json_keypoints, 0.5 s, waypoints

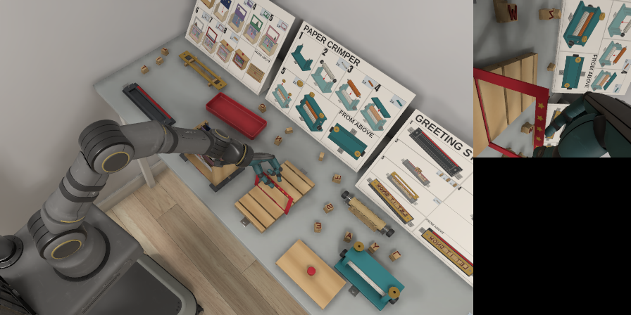R 537 -284 110, -18 -77 -62, 98 -17 -8, 8, tips 12 25 105, 13 54 105, 5 37 62. Base. Camera 55 -513 1079, 42 32 -85, 61 -79 1
{"arm": {"points": [558.4, -191.8, 184.0, 522.9, -281.4, 111.2, 550.6, -286.1, 108.9], "thumb": [12.4, 24.7, 104.8], "index": [12.8, 54.2, 105.3], "middle": [5.4, 36.7, 62.1]}, "base": [0.0, 0.0, 0.000]}

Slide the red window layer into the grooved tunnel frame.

{"arm": {"points": [558.3, -191.6, 177.8, 526.0, -281.7, 104.7, 547.4, -285.3, 102.9], "thumb": [12.5, 29.3, 104.4], "index": [12.9, 51.7, 105.0], "middle": [5.5, 36.6, 60.8]}, "base": [0.1, 0.1, 0.000]}
